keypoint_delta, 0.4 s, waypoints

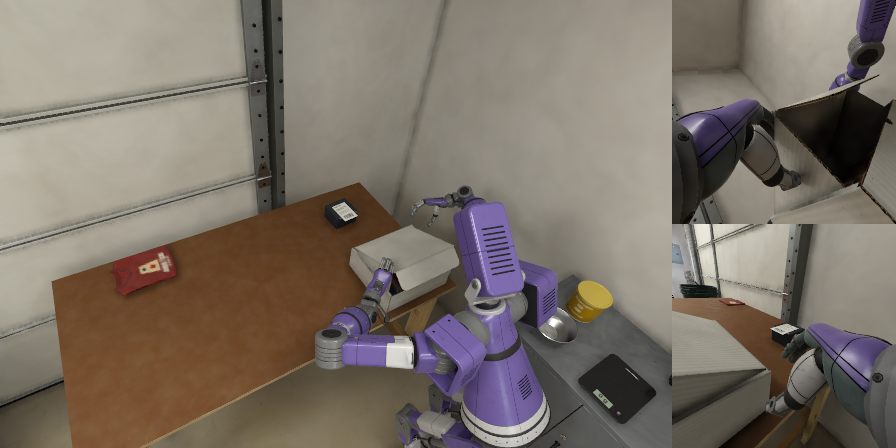R 491 1245 1328, -43 83 -34, -85 -26 45, 70, tips 15 4 125, 21 89 126, 4 89 125, -12 90 122. L 287 1204 974, 22 44 87, -32 87 -36, 61, tips 15 -9 124, 21 -84 126, 4 -85 125, -13 -85 121. Base. Camera 1390, 5 70 71, 100 -8 0

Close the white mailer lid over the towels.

R492480492514502507524516491t500506500i500497500m500497500r500497500 L501500500499500499498501500t501500500i501501500m500500500r500500500 B500500500
